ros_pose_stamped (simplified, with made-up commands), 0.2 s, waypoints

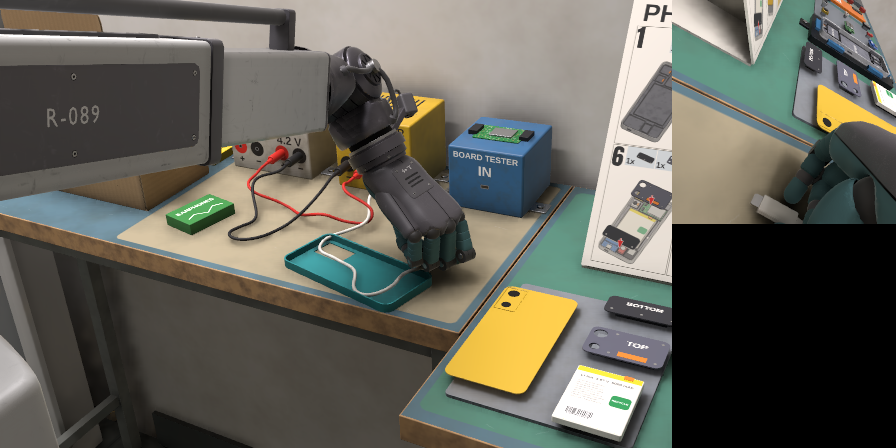R 677 -68 2, 10 6 -99, -27 -96 -8, 4, tips 18 31 104, 18 64 105, 7 36 86, -8 31 78, -18 33 70. Base. Camera -91 -433 505, 75 48 -46, 50 -86 -8
pose: {position: {x: 0.6768, y: -0.0676, z: 0.0016}, orientation: {x: -0.989, y: 0.137, z: -0.043, w: 0.034}}
gripper: {position: 0.0040}
thumb: {thumb_x: 0.0177, thumb_y: 0.0312, thumb_z: 0.1040}
index: {index_x: 0.0180, index_y: 0.0642, index_z: 0.1049}
middle: {middle_x: 0.0065, middle_y: 0.0362, middle_z: 0.0864}
ring: {ring_x: -0.0084, ring_y: 0.0310, ring_z: 0.0780}
little: {little_x: -0.0181, little_y: 0.0326, little_z: 0.0701}
base: {forward: 0.0000, left: 0.0000, turn_left: 0.000}

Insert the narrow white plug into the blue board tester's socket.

pose: {position: {x: 0.6770, y: -0.0690, z: -0.0035}, orientation: {x: -0.988, y: 0.145, z: -0.042, w: 0.012}}
gripper: {position: 0.0014}
thumb: {thumb_x: 0.0176, thumb_y: 0.0317, thumb_z: 0.1038}
index: {index_x: 0.0180, index_y: 0.0624, index_z: 0.1045}
middle: {middle_x: 0.0064, middle_y: 0.0359, middle_z: 0.0861}
ring: {ring_x: -0.0083, ring_y: 0.0308, ring_z: 0.0772}
little: {little_x: -0.0179, little_y: 0.0327, little_z: 0.0699}
base: {forward: 0.0001, left: 0.0000, turn_left: 0.000}
